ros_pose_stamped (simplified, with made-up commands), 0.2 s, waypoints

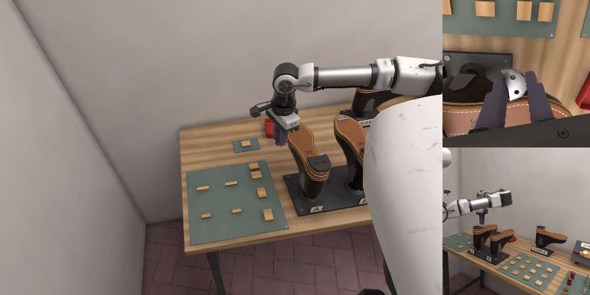R 654 222 193, 0 0 -100, 88 47 0, 23. Base. Camera 27 314 814, 69 11 -72, 7 -99 -9
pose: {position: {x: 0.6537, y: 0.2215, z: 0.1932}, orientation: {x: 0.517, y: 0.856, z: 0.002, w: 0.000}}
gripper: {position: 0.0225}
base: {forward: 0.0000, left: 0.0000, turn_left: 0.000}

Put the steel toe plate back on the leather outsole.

pose: {position: {x: 0.6977, y: 0.1908, z: 0.2012}, orientation: {x: 0.568, y: 0.823, z: 0.000, w: 0.005}}
gripper: {position: 0.0002}
base: {forward: 0.0000, left: -0.0001, turn_left: 0.000}
